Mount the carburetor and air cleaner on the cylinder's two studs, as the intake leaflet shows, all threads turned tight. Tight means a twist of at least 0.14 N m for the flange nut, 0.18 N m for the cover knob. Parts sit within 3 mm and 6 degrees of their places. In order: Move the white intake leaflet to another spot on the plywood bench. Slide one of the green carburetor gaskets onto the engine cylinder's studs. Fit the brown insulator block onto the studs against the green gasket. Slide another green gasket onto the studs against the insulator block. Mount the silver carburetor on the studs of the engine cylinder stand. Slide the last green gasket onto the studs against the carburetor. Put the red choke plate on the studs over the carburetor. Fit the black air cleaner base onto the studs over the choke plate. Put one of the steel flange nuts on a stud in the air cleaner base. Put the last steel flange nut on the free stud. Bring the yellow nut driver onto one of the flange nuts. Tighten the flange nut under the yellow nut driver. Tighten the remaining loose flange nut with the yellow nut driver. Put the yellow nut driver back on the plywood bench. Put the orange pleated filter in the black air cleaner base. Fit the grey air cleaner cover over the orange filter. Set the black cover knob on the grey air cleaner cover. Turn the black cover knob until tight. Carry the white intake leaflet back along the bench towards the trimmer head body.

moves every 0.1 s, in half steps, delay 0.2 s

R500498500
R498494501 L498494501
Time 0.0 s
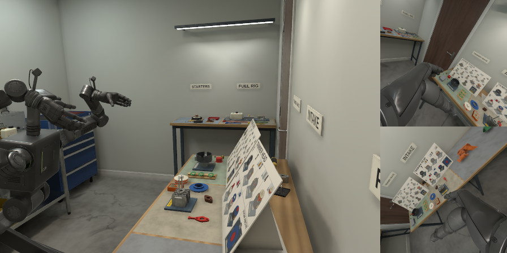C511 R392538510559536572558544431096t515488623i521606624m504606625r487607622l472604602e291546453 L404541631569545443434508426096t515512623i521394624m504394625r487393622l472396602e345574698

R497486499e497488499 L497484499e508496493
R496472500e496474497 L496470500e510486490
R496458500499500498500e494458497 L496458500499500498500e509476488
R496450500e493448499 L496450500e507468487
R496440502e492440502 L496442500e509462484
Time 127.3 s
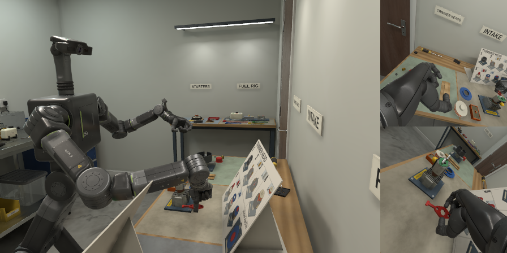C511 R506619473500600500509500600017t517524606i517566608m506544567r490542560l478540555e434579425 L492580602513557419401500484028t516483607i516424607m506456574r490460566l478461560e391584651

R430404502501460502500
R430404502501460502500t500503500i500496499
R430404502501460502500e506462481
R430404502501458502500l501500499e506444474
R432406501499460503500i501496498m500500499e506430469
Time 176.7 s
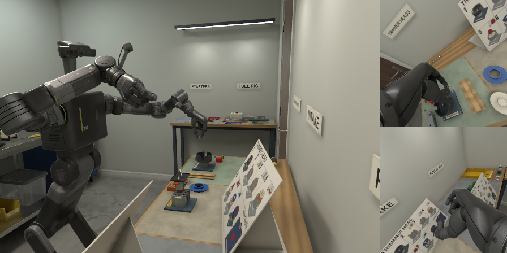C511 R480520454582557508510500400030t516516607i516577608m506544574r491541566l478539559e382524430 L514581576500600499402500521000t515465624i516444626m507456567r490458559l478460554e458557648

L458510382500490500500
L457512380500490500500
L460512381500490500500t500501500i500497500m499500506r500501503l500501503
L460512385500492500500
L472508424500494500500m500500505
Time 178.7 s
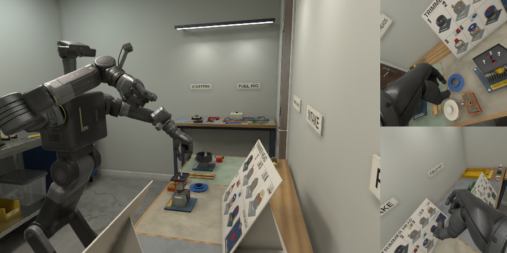C511 R480520454582557508510500400030t516516607i516577608m506544574r491541566l478539559e382524430 L494601541501600504402500518011t515472624i516435625m506457574r490460566l479461560e461568622

L475574530504510500500
L484564520
L490550510500504500500
L496528505
hold
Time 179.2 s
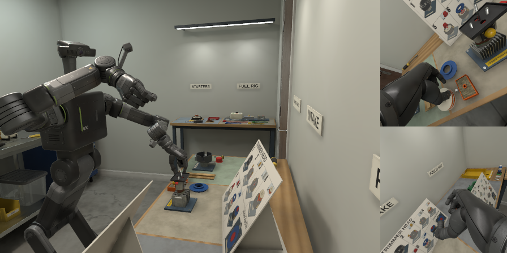C511 R479520454582557508510500400030t516516607i516577608m506544574r491541566l478539559e382524430 L489619547502600508403500525011t515472624i516435625m506457574r490460566l479461560e457575629

hold
L499498503
hold
L498508501505502497500
L496522497512508493500
L494536494518510490500
L495540496515510490500
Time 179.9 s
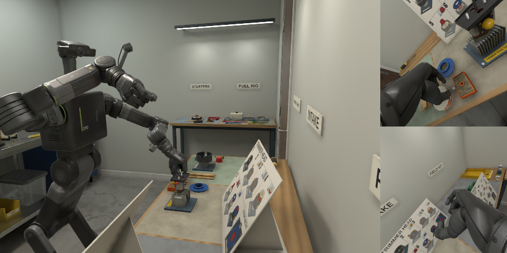C511 R479520454582557508510500400030t516516607i516577608m506544574r491541566l478539559e382524430 L489623547503599510404500527011t515472624i516435625m506457574r490460566l479461560e457576629

L495534496511508492500
L497526499508506493500e500504488
L498518501505504497500
L498512501
hold
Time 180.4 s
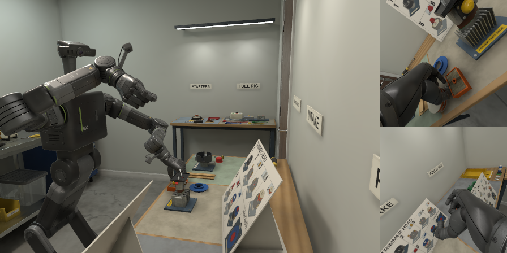C511 R479520454582557508510500400030t516516607i516577608m506544574r491541566l478539559e382524430 L488631546511597520406504534011t515472624i516435625m506457574r490460566l479461560e456578625

hold
hold
Lt501495500i500504500
hold
Lt501495500i500504500
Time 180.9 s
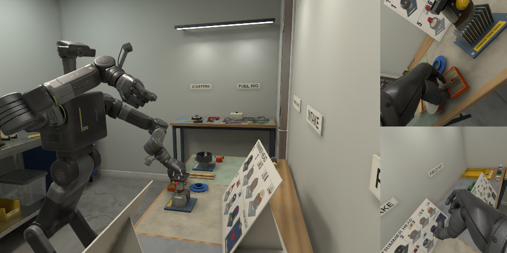C511 R479520454582557508510500400030t516516607i516577608m506544574r491541566l478539559e382524430 L488632546511597520406503534011t514472624i516435625m506457574r490460566l479461560e456578625

L500502504t501495500i500504500
Lt501495500i500504500
Lt501494500i500504500
Lt501494499i500505500
Lt501493499i500505500
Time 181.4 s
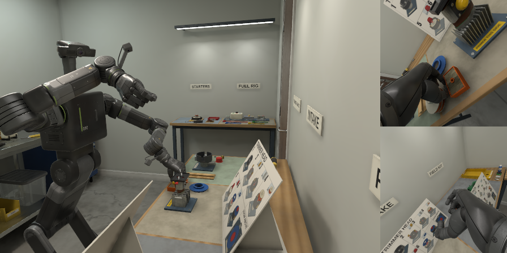C511 R479520454582557508510500400030t516516607i516577608m506544574r491541566l478539559e382524430 L488631546511597520406503534004t514468625i516441625m506457574r490460566l479461560e456578625

Lt501494500i500505500
Lt502496499i501503499
Lt502492497i501507497m500500497r500500498l500500498
Lr500500497l501500497
Lt501489497i501508497m500500497
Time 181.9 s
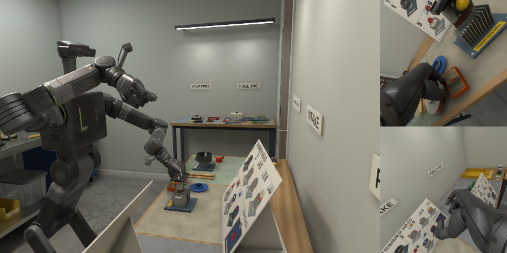C511 R479520454582557508510500400030t516516607i516577608m506544574r491541566l478539559e382524430 L488631546511597520406503534000t514465625i516444626m506457574r490460566l479461560e456578625

Lm500500497r500500497l501500497
hold
Lt502491498m500500497r500500497l500500498
hold
L499498503m500500497r499499498l500499499
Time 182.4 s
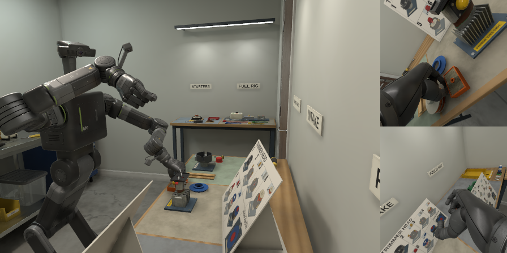C511 R479520454582557508510500400030t516516607i516577608m506544574r491541566l478539559e382524430 L488631546511597520406504534000t514463625i516445625m506456569r491460561l479461555e456578625

hold
hold
Li501508498m500499499r500499499l500499499
L499498503
hold
hold
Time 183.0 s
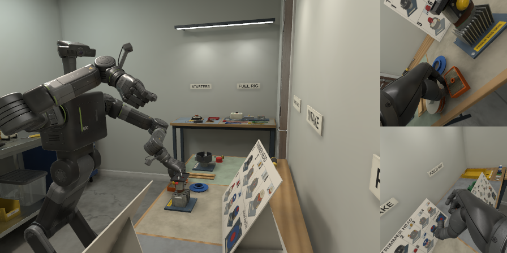C511 R480520454582557508510500400030t516516607i516577608m506544574r491541566l478539559e382524430 L488631546511597520406503534000t514463625i516445626m506456566r490459559l478459554e456578625

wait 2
Lt501496499i501503499
Lt500501500i500499500
hold
Lt500502500i499499500
Lt500502500i499498500
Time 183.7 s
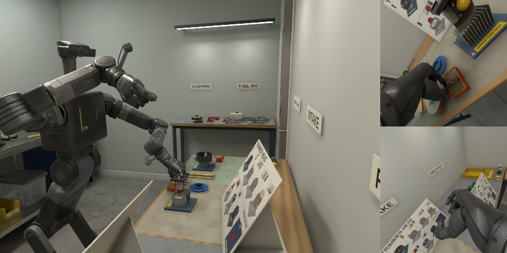C511 R480520454582557508510500400030t516516607i516577608m506544574r491541566l478539559e382524430 L488631546511597520406503534000t514465625i516444626m506455566r490459559l478459553e456578625

Lt500503500i499496500
Lt501507499i499491499m500501503r500500502l500501502
Lt501505499i499493499m500502504r500501505l501502503
Lt501503500m500500503
Lt501500500i500499500m500500502r500501505l501501503
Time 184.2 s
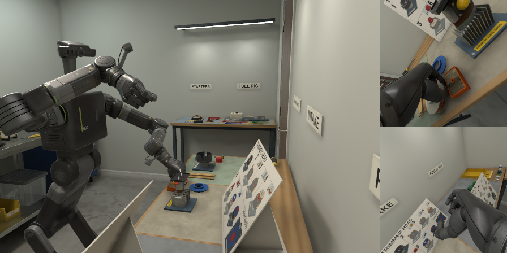C511 R480520454582557508510500400030t516516607i516577608m506544574r491541566l478539559e382524430 L488631546511597520406503534007t514470625i515439625m506456568r490459560l478460554e456578625

Lm500500502r500500502l500500502
Lt500499500m500500502r500500502l500500502
Lt500499500m500500502
Lm500500502l500500502
Lm500500502
Lm500500502
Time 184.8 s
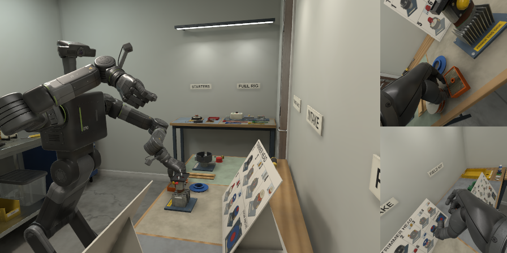C511 R479520454582557508510500400030t516516607i516577608m506544574r491541566l478539559e382524430 L488631546511597520406503534009t515470624i515436625m506457573r490460566l478461560e456578625

L499502503
L497506504
L497508504
L499498503
L500498504
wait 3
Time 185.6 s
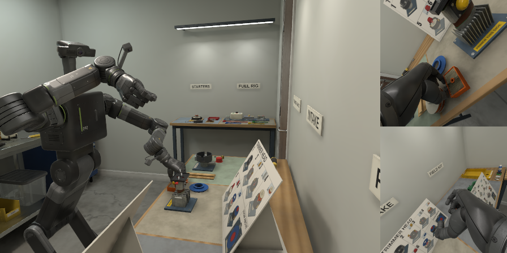C511 R480520454582557508510500400030t516516607i516577608m506544574r491541566l478539559e382524430 L488631546511597520406503534008t515470624i515436625m506457574r490460566l478461560e456578625

hold
hold
L499500503t500497500i500501500
Lt500495500i500504500
hold
Lt500495500i500504500
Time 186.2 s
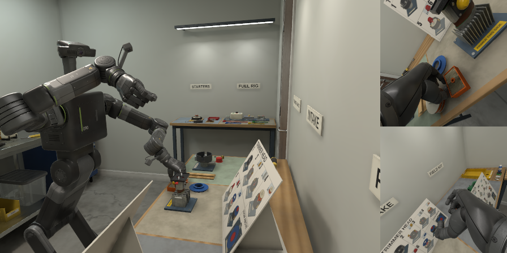C511 R479520454582557508510500400030t516516607i516577608m506544574r491541566l478539559e382524430 L488631546511597520406503534006t515468625i515437625m506457574r490460566l478461560e456578625

L499500503t500495500i500504500
Lt501495500i501504501
Lt501494499i501504500
Lt501497500i500501500
Lt501494498i500505498m500500499l500500499
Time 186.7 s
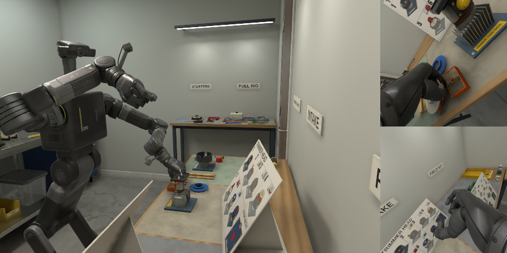C511 R479520454582557508510500400030t516516607i516577608m506544574r491541566l478539559e382524430 L488631546511597520406503534000t514463625i516442626m506457574r490460566l478461560e456578625

Lt501492497i501508497m500500497r500500497l501500497
hold
Lt501491498i501508498m500500497r500500497
Li501507498m500500497r500500497l501499497
Lm500500497
Lm500500497r500500497
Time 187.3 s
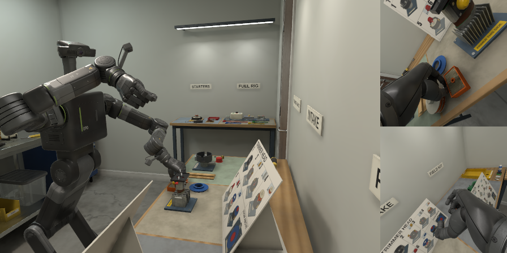C511 R479520454582557508510500400030t516516607i516577608m506544574r491541566l478539559e382524430 L488631546511597520406503534000t514462625i516444626m506456570r490460562l479461556e456578625

Lm500500497r500500497l500500498
L499498503
L499492503m500500497r500499498l500499498
L499484503
L498480501t502493498i501506498m500499499l500499499
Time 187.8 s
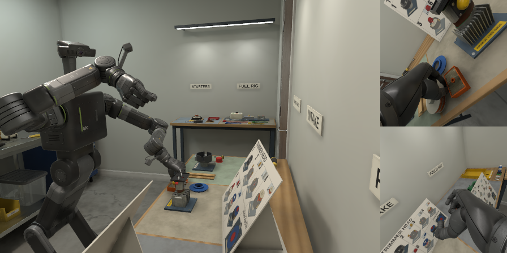C511 R479520454582557508510500400030t516516607i516577608m506544574r491541566l478539559e382524430 L488631546511597520406503534000t514461625i516444626m507456566r490460559l479460553e456578625

L496478502t501497499i500503500m500500501r499499500l500500501
L496476502t501497499i500502500m500500502r499499501
L498480501m500500502r500500502l500500502
Lt501495498i501505498
Lt501494498
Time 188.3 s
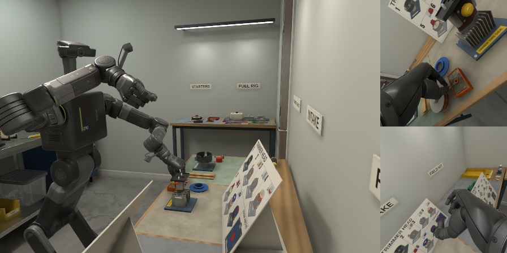C511 R479520454582557508510500400030t516516607i516577608m506544574r491541566l478539559e382524430 L488627546511597520406503534000t515459624i516447625m507456566r490458559l478459554e457577625

Li501506498m500500499r500499499l500500499
Li501505498
Lt501500499i500499499m500500502r500500501l501501501
Lt500509500i499491500m500501505r500501505l501501504
Lt500513501i498487501m500500505r500500504l500501504
Lt500512501m499499504r499500503
Lm500500502r500500502l500500502
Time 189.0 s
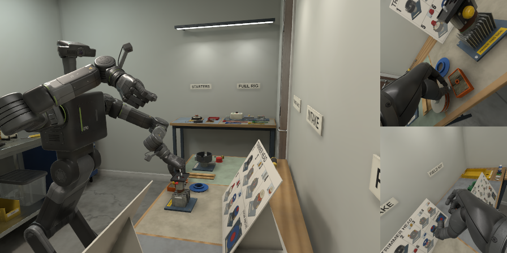C511 R479520454582557508510500400030t516516607i516577608m506544574r491541566l478539559e382524430 L488626546511597520406503534000t515462624i516443625m507456570r490459562l479460556e457577625

Lm500500502r500500502
Lr500500502
Lm500500501r500501501l500500501
Lm500501501r500501501
L499500503502500499500
L500504504511500496500
L501510506521502493500
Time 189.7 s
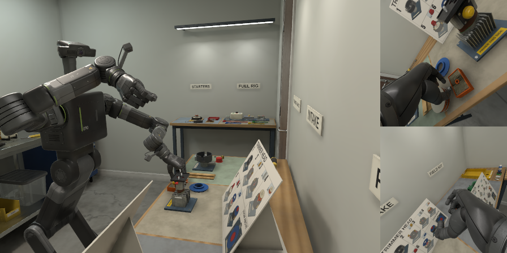C511 R479520454582557508510500400030t516516607i516577608m506544574r491541566l478539559e382524430 L488626546511597520406503534011t515472624i515434626m507456574r490460566l478461559e457577625

L501516506527502492500
L501520506524502494500
L500518504516502496500
L500516504
L500510504502500499500
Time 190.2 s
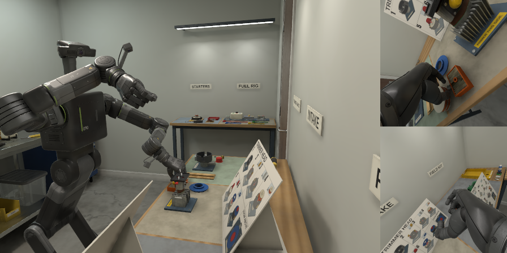C511 R479520454582557508510500400030t516516607i516577608m506544574r491541566l478539559e382524430 L489630547516592535407502536011t515472624i515434626m507457574r490460566l478461559e458577618

L499506503
L499502503
hold
hold
L499500503503500505500
L499500503502500508500t501497500i500504500
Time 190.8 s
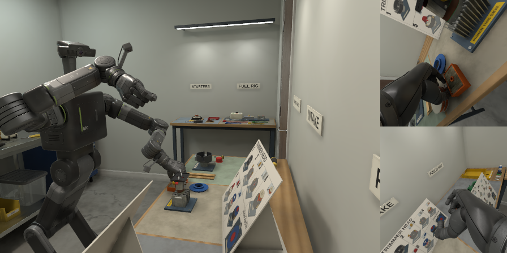C511 R479520454582557508510500400030t516516607i516577608m506544574r491541566l478539559e382524430 L489632548516591537407502536011t514472624i515434626m507457574r490460566l478461559e457578618

L499500503502500508500t501495500i501506500
L499500503i501507500
Lt500495500i501508499
Lt500496500
Lt500498499i501506498l501500500
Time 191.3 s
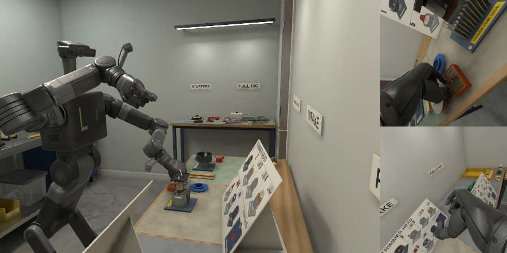C511 R480520454582557508510500400030t516516607i516577608m506544574r491541566l478539559e382524430 L489631548512591538407498536004t515467624i515439626m507457574r490460566l478461559e458577617

Lt500496498i501507498m500500497r500500498l501500498
Lr500500497
Lt500496499m500500497l500500497
Lm500500497r500500497
Lm500500497r500500497l500500498
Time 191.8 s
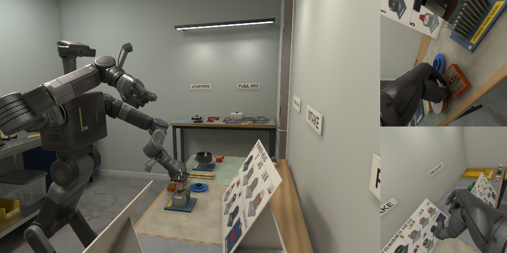C511 R479520454582557508510500400030t516516607i516577608m506544574r491541566l478539559e382524430 L489632548512591539407498536000t515464623i516444625m507457571r490460563l479461557e458577617

Lm500500497l500499498
L496498502t501497499r500499498
L496494502
L498488501
L498482501i500502500
L498476501
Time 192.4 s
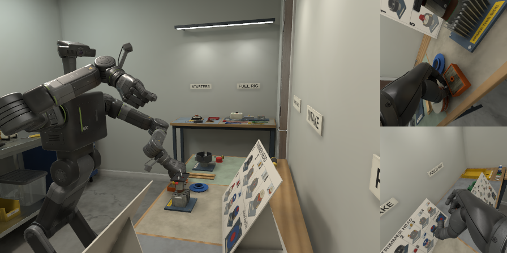C511 R480520454582557508510500400030t516516607i516577608m506544574r491541566l478539559e382524430 L489631548512591539407497536000t515464623i516445625m507457568r490459560l478460555e458577617

L498474501i500501500
L498476501
Lt499504501i499498500m499500507r500501506l500501505
Lt499500500i500501499m500500505r500501505l501501504
Lm500500501r500500501l501501501
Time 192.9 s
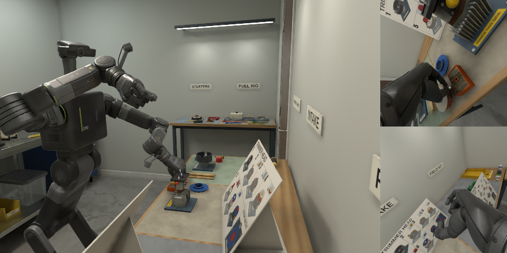C511 R479520454582557508510500400030t516516607i516577608m506544574r491541566l478539559e382524430 L489627547512592538407497536000t516462623i517447625m507457568r490459560l478460555e458575617

Lt500498500r500500498
L495498503495498498500t501501500i500498500m500500498
L489496501486496499500t500508501i499491501m500500501r500500501l500500501
L488504502479494503500t500513502i499484502m500500502r500500502
L490514503476492506500t499513501i498485501m500500502l500500502
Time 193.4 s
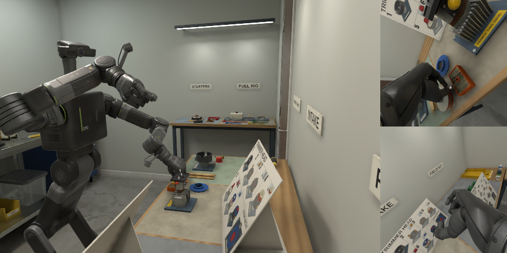C511 R480520454582557508510500400030t516516607i516577608m506544574r491541566l478539559e382524430 L488626547512592537406498535000t515463623i517447624m507457570r491460562l479461557e458576618

L495522503482494505500m500500502r500500502l500500502
L497518499490496503500t500504500m500500502
L496512493494498501500i500498500
L495504487490500503500
L494498485486500503500
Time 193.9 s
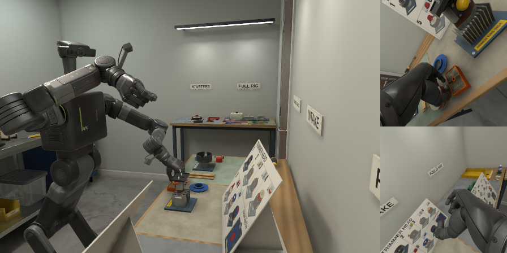C511 R480520454582557508510500400030t516516607i516577608m506544574r491541566l478539559e382524430 L487630546508597524405500531018t515477624i515430625m507457574r491460566l479461559e456580622

L493496483484500504500
L492498482484500504500
L494498481487500505500
L495498482490500503500
L495498487494500501500
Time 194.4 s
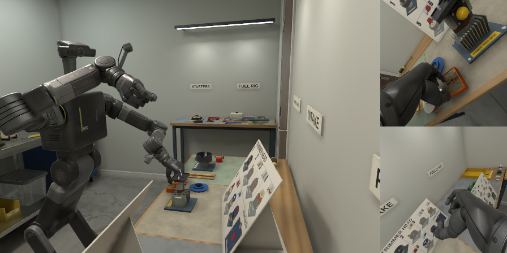C511 R479520454582557508510500400030t516516607i516577608m506544574r491541566l478539559e382524430 L485631542505599514405500531019t515477624i515430625m507457574r491460566l479461559e455581622

L495496496496500500500
L498490505
L504476516
L510462522e512476518
L515450528
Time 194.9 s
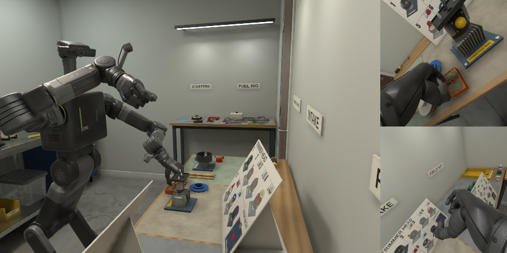C511 R479520454582557508510500400030t516516607i516577608m506544574r491541566l478539559e382524430 L485630540504599510405500531019t515477624i515430625m507457574r491460566l479461559e455582623

L519444531
L516456525
L509474516
hold
hold
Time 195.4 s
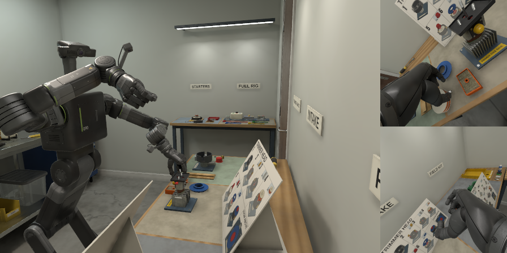C511 R480520454582557508510500400030t516516607i516577608m506544574r491541566l478539559e382525430 L489619545504599510405500531019t515477624i515430625m507457574r491460566l479461559e457576628

R500524534501488497500t500501500i500499500 L504468523490498503500
R504550566500476496500t501507500i501493500 L505440547479496507500
R506570595500466496500t501512500i501489500 L512428576469492510500
R507572601501464497500t500503499i500497499m500500499r500500499e505526497 L510440586463492511500e466478617
R507578601500464500500i500499500m500500501r499500500 L513448594460490510500e452478624
